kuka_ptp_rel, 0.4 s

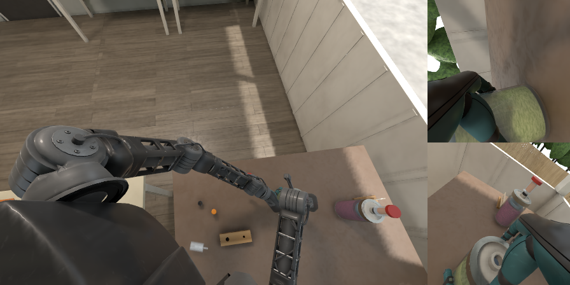R joints 10 14 -36 100 -18 -91 77, 491 -158 178, 0 1 -100, 74 -67 -1, 68, tips 15 -11 123, 14 100 125, 7 45 63, -10 43 56. L joints 32 3 -83 49 1 12 -37, 486 -157 63, 79 -36 -49, 42 91 0, 96, tips 14 12 123, 21 -103 125, 4 -98 126, -12 -97 122. Torso joints 583. Base. Head 52 69. Camera 195 44 921, 22 28 -93, 78 -62 0

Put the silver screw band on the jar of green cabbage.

R: PTP_REL {A1 0.84, A2 16.36, A3 -2.94, A4 8.11, A5 22.17, A6 21.28, A7 -27.78}
R: GRIP(71.1)
R: SET_thumb({thumb_x 0.2, thumb_y -2.1, thumb_z -0.8})
R: SET_index({index_x 0.5, index_y 4.1, index_z -1.3})
R: SET_middle({middle_x 0.0, middle_y -2.0, middle_z 9.4})
R: SET_ring({ring_x 0.0, ring_y -3.5, ring_z 8.4})
L: PTP_REL {A1 0.03, A2 0.09, A3 -0.03, A4 0.14, A5 0.01, A6 -0.06, A7 0.03}
L: GRIP(83.0)
